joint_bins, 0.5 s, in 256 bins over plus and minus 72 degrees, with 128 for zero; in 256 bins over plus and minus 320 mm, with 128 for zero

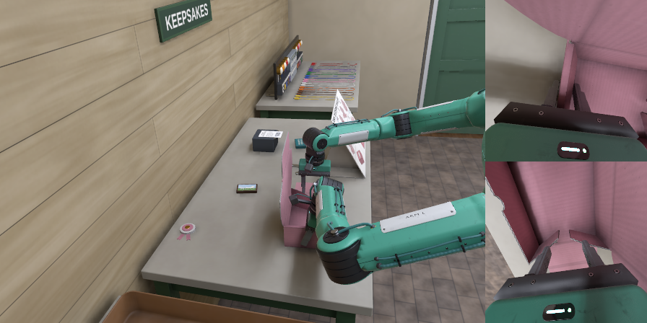R joints 57 34 -63 89 62 -94 -54, 634 -203 90, 2 0 -100, 98 20 2, 63. L joints 67 16 -93 89 47 -80 91, 609 7 32, 34 6 -94, 20 -98 0, 28. Torso joints 670. Base. Camera 338 981 861, 39 -80 -46, -91 -40 -8

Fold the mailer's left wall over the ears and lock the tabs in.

128 128 128 128 128 128 128 145 128 130 128 130 127 128 128 1 128 128 128 128
